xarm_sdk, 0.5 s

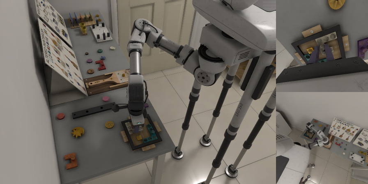R 616 11 28, 0 0 -100, -26 -97 0, 21. Base. Camera 925 586 904, -34 -62 -70, -88 47 2
arm.set_servo_cartesian([616.2, 11.0, 28.1, -180.0, 0.1, -15.1])
arm.set_gripper_position(160)
base.move(0.0, 0.0, 0.0)

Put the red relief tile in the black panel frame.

arm.set_servo_cartesian([609.7, -60.5, 81.4, -179.9, 0.0, -15.6])
arm.set_gripper_position(251)
base.move(0.0, -0.2, 0.0)
